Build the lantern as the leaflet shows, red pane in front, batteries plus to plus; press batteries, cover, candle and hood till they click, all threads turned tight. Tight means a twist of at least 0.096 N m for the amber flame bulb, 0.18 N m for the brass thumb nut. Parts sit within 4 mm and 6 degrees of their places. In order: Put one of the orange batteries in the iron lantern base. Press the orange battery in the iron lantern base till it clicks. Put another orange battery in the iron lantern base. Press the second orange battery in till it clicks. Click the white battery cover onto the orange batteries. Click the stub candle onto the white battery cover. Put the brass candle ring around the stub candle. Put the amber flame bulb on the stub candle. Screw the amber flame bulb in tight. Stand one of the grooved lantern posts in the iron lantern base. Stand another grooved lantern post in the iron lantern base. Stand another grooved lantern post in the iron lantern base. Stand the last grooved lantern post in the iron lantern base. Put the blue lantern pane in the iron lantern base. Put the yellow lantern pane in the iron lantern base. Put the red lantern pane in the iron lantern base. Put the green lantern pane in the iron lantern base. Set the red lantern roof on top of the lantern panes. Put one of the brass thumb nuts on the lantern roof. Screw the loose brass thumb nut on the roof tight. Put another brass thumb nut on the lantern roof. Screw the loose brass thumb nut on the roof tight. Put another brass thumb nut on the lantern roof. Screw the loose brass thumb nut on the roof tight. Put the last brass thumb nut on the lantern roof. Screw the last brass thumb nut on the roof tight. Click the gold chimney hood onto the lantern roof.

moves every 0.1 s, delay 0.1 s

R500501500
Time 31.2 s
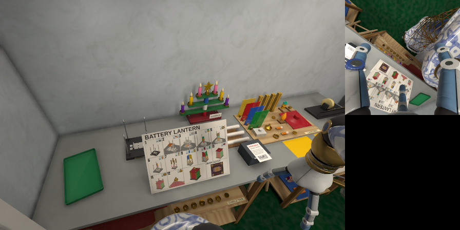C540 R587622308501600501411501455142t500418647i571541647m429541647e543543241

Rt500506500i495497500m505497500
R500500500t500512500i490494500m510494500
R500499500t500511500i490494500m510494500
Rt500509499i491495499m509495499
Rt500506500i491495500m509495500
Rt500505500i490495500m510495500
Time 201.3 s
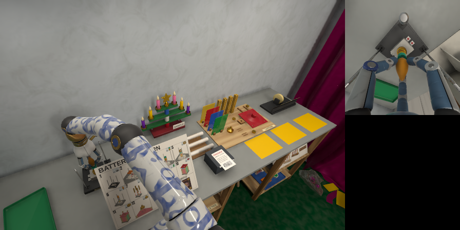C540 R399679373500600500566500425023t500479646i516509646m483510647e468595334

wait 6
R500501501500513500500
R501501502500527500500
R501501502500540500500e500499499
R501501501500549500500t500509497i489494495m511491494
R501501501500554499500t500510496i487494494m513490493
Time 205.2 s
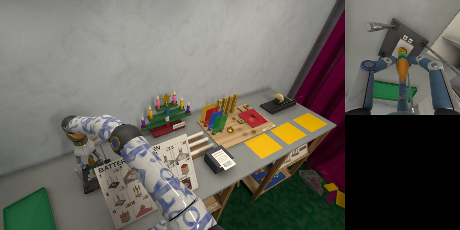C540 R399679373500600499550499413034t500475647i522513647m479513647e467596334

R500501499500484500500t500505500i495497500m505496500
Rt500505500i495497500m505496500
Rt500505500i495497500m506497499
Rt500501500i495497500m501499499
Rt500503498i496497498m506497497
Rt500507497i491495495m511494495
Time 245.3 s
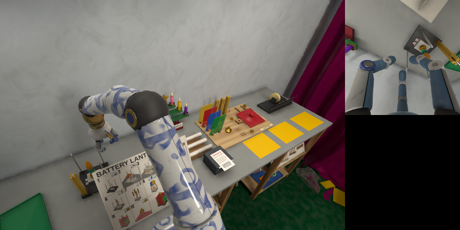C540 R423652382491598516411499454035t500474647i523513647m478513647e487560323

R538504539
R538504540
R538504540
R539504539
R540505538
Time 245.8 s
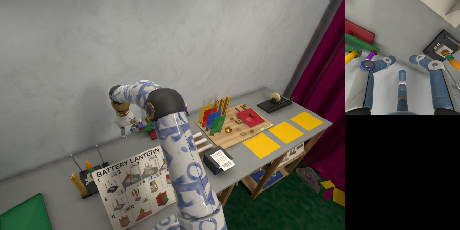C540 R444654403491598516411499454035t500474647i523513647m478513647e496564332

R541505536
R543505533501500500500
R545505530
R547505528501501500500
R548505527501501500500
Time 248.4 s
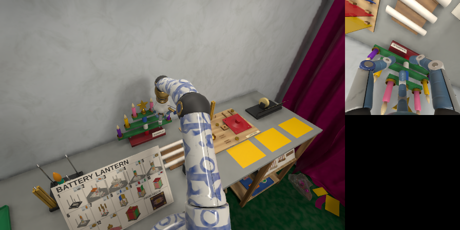C540 R483657431491598518411500455035t500474647i523513647m478513647e516575345

B500441502
B500439501
B500438501
B500438502
B500439502
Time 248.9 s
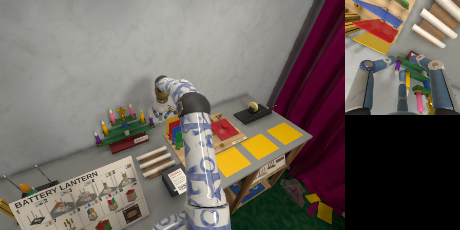C540 R483657431491598518411500455035t500474647i523513647m478513647e516575345

B500440501
B500442501
B500444501
B500446501
B500449501
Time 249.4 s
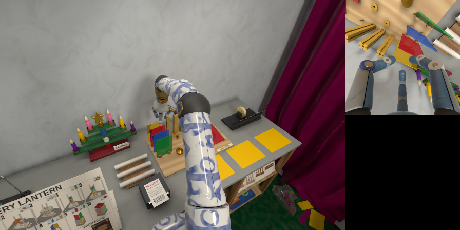C540 R483657431491598518411500455035t500474647i523513647m478513647e516575345

B500452501
B500456501
B500461501
B500465501
B500470501
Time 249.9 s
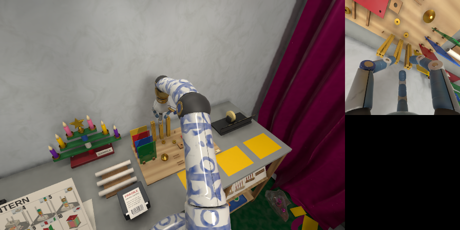C540 R483657431491598518411500455035t500474647i523513647m478513647e517575346

B500475501
B500480501
B500486500
B499492500
hold
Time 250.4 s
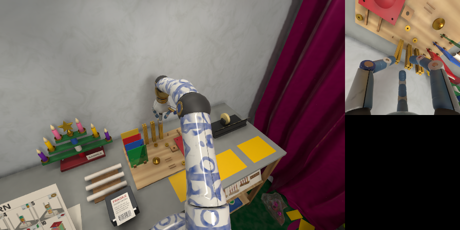C540 R483657431491598518411500455035t500474647i523513647m478513647e515575345

hold
hold
hold
hold
R497501506
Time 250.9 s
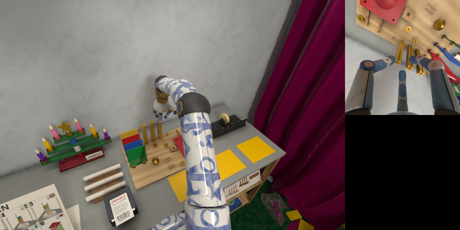C540 R483657431491598518411500455035t500474647i523513647m478513647e515575345

R493501514
R489501521
R488502523501499500500
R491506516
R496510507
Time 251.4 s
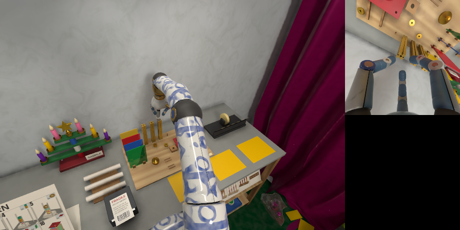C540 R479657438491598518411500454035t500474647i523513647m478513647e511586350

hold
R500503500
hold
hold
hold
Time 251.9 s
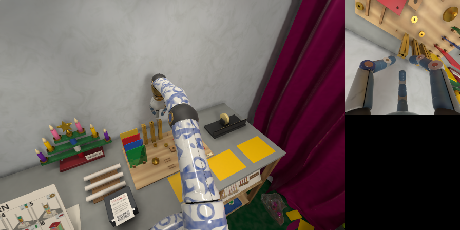C540 R478660440491598519411500454035t500474647i523513647m478513647e509590351

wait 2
R501512500
R501524499
R501527500
R501524500
R501517500500500501500
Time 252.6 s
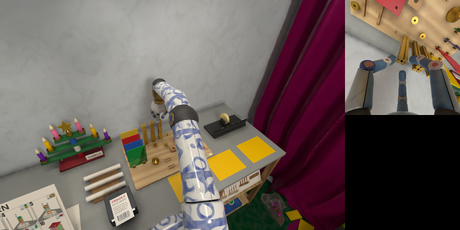C540 R479667440491598519411500454035t500474647i523513647m478513647e510592352

R501510499
R500505499
hold
hold
Rt500503500i498499500m502499500
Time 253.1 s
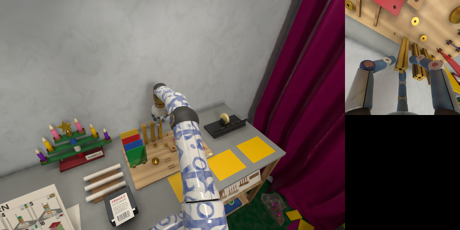C540 R479672440490598519411500454035t500474647i523513647m478513647e510594353

Rt500505500i496498500m504498500
Rt500505500i496498500m504498500
Rt500505500i496498500m504498500
Rt500505500i496498500m504498500
Rt500505500i496498500m504498500
Rt500502499i498498499m502499499
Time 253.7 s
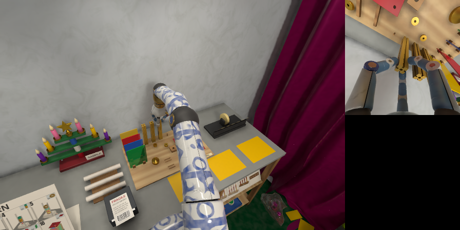C540 R479672440490598519411500454025t500481647i518511647m482511647e510594353

Rt500504497i493496496m507496496
Rt500507496i489493494m511494494
Rt500508496i488494494
Ri489494495
hold
hold
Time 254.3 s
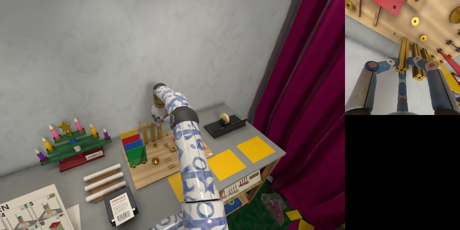C540 R479672440490598518411499454022t500482646i517510646m483509646e510594353

R500495500
R501488499
R503476494
R507465487
R512461477
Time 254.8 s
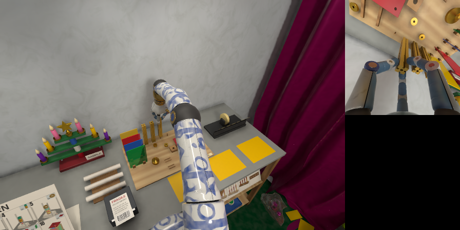C540 R480664438490598519411500454021t500482646i517509646m483509646e511590351

R515462470
R515463467
R511463467
R500462469498500499500i489496495m511495495
R486463472498501499500
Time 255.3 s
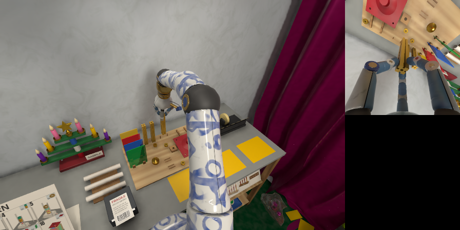C540 R486644423490598520411500454021t500482646i517509646m483509646e519565338

R471468479
R460473485
R455477489499500499500
R454478490
R454479491499501500500
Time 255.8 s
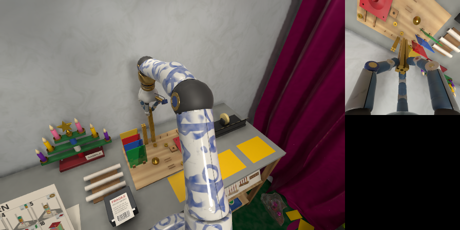C540 R468628413492598518411501455021t500483646i517509646m483509646e512557330

R454479492499501500500
R453479491499500499500
R455480491499500499500
R465485493
R478490496
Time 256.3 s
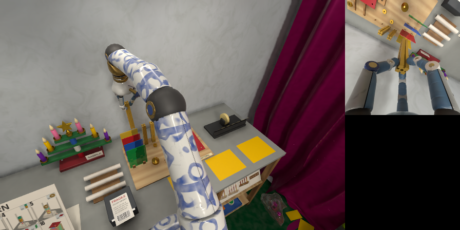C540 R444616408493598516410501456021t500483646i517509646m483509646e497563332

R490496498
R497499499
hold
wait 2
Rt500506498i488497495 B500502500
B500505500
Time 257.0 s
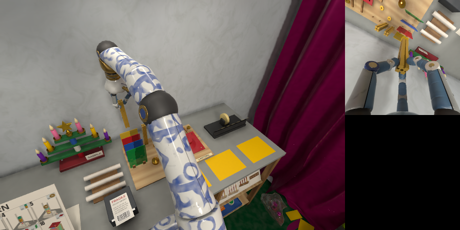C540 R440614407493598516410501456021t500483646i517509646m483509646e492566332

B500510500
B500514500
B500518500
B500521500
B500525500
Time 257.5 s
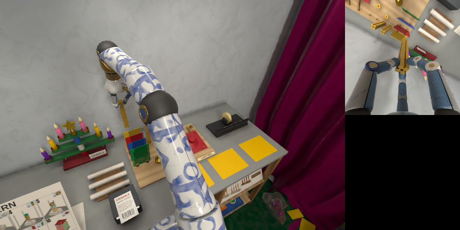C540 R440614407493598516410501456021t500483646i517510646m483509646e492566332

B501529500
B501533500
B500537500
Rm512496495 B500540500
B500542500
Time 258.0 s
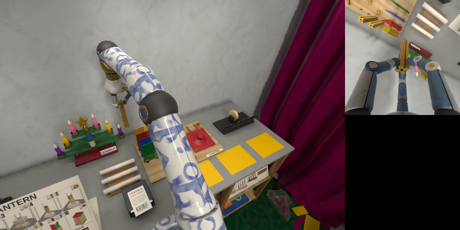C540 R440614407493598516410501456021t500483646i517510646m483509646e492566332

B500545500
B500548500
B501550500
B501552500
B500554500
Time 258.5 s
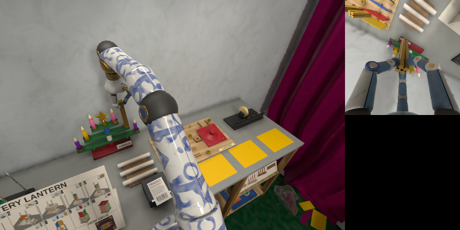C540 R440614407493598516410501456021t500483646i517510646m483510646e492566332

B500556500
B501557501
B501557501
B500558500
B500559500
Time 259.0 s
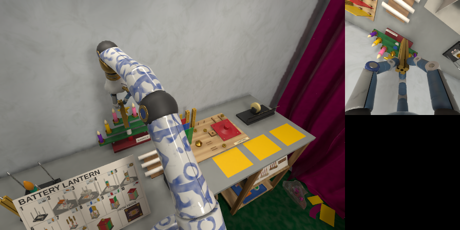C540 R440614407493598516410501456021t500483646i517510646m483510646e492566332

B500559500
B501558500
B501558500
B500557500
B500556500
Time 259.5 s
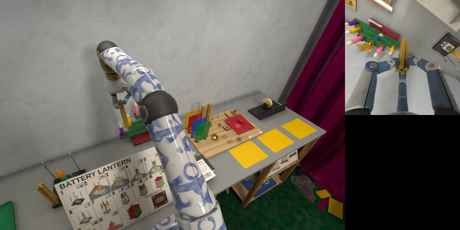C540 R440614407493598516410501456021t500483646i517510646m483510646e492566332

B501555500
B501553500
B500551500
B500549501
B500547500
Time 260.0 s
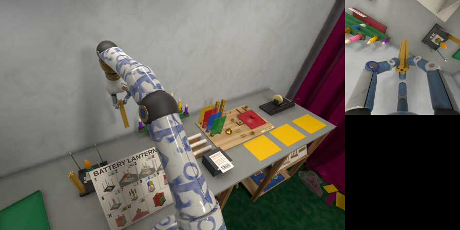C540 R440614407493598516410501456021t500483646i517510646m483510646e490566331

B500544500
B500541500
B501537500
B501534500
B500531500
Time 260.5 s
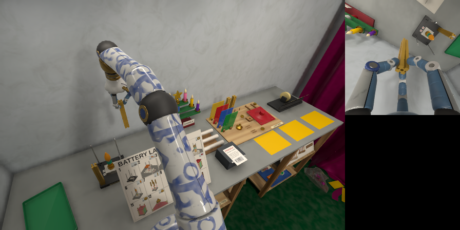C540 R440614407493598516410501456021t500483646i517510646m483510646e492566332

B500528500
B500524500
B500520500
B500516500
B500512500
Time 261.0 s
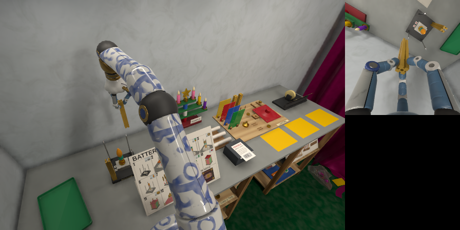C540 R440614407493598516410501456021t500483646i517510646m483510646e492566332

B500507500
Rt500505498i488496494m513496494
R501501500
hold
hold
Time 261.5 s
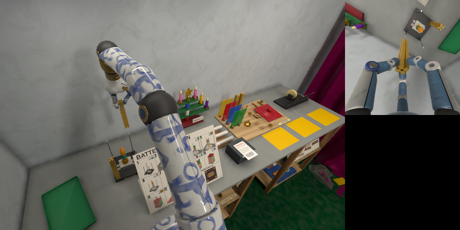C540 R440614407493598516410501456021t500483646i517510646m484510646e492566332

hold
hold
R502515500499500500500
R503528500497500501500
R503522501
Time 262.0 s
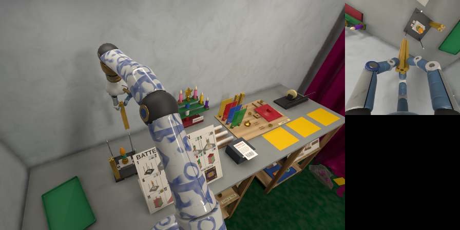C540 R440618407493599515410500456021t500483646i517510646m484510646e493566333

hold
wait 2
R500501500
hold
hold
R501502500
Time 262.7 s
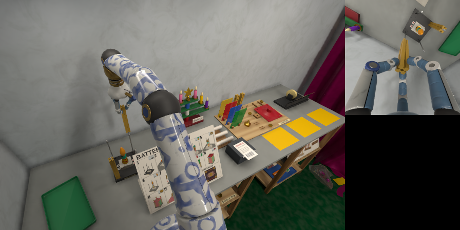C540 R441622408492599514410499456021t500483646i517510646m484510646e494566333

R501503500500501500500
R501504500
R501505499
R501504500
R501503500
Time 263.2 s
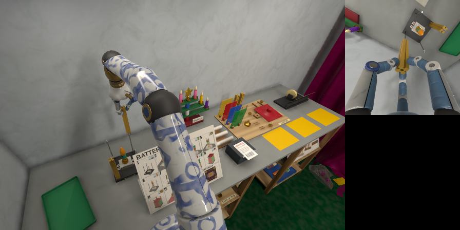C540 R441623407492599514410499457021t500483646i517510646m484510646e494566333

hold
hold
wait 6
R499502499
R499503499
R500504500
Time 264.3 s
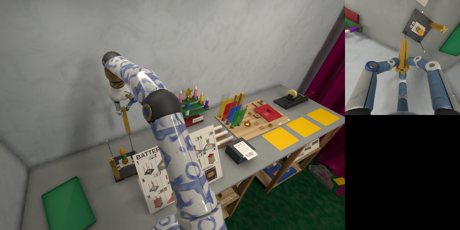C540 R441624407492599514410499457021t500483646i517510646m484510646e494566333

R501504500
R501504500
R501505500
R502505499t500504498i487497494m512496495
R503505499
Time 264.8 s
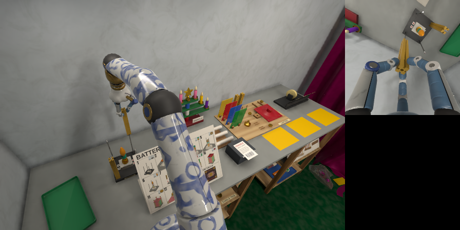C540 R441626407492599514410499457021t500483646i517510646m484510646e495566333

R503505499
R502506499
R502506499
R502505499
R501506500
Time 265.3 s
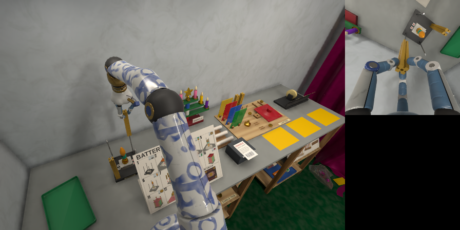C540 R442629407492599514410499457021t500483646i517510646m484510646e496565333

R499506500
R499506500
R499506500
R498506501
R498505501
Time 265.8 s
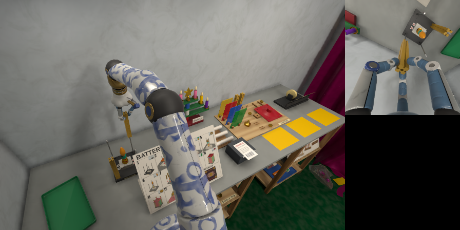C540 R442631407492599514410499457021t500483646i517510646m484510646e496565333

R498505500
R499506500
R499507500
hold
R500502500
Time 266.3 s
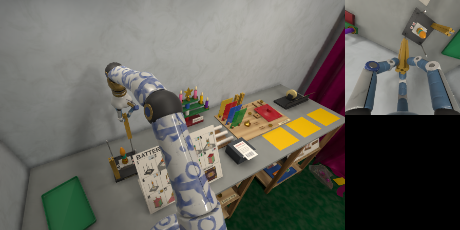C540 R441634407492599514410499457021t500483646i517510646m484510646e495566334

hold
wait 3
R500505500
R500509500
R501514500
R501517500
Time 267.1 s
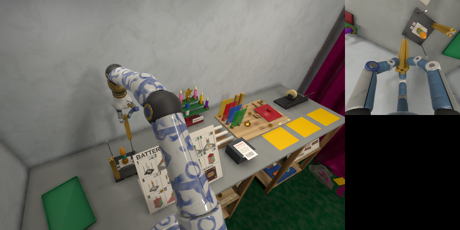C540 R441636408492599514410499457021t500483646i517510646m484510646e495567334

R500521499
R500525499
R500527500
R500528500
R500527500
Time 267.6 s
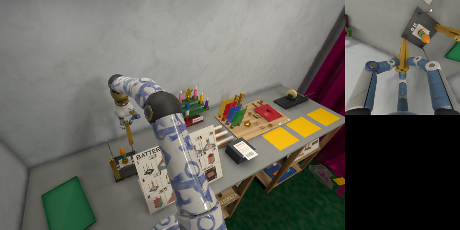C540 R441648408492599514410499457021t500483646i517510646m484510646e495569336

R500527499
R500527500500499501500
R500527500
R501526500
R500523499
